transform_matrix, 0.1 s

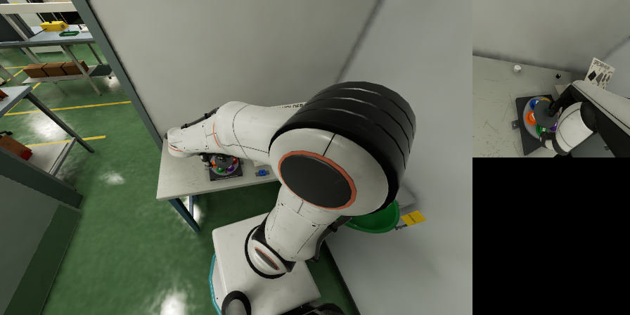R 472 105 112, 0 0 -100, 63 -78 0, 24, tips 21 32 177, 22 94 177, 9 61 105, -14 57 94, -31 55 84. Base. Head -16 52. Camera 11 136 717, 58 -17 -79, -28 -96 0
matrix: 0.779 0.626 0.001 0.472 0.626 -0.779 -0.005 0.105 -0.002 0.004 -1.000 0.112; gripper: 0.024; thumb: 0.021 0.032 0.177; index: 0.022 0.094 0.177; middle: 0.009 0.061 0.105; ring: -0.014 0.057 0.094; little: -0.031 0.055 0.084
base: 0.000 0.000 0.000
head: -0.287 0.915

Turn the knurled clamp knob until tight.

matrix: 0.774 0.634 -0.004 0.491 0.634 -0.774 0.002 0.103 -0.002 -0.004 -1.000 0.111; gripper: 0.025; index: 0.021 0.096 0.178; middle: 0.009 0.062 0.105; little: -0.030 0.055 0.084
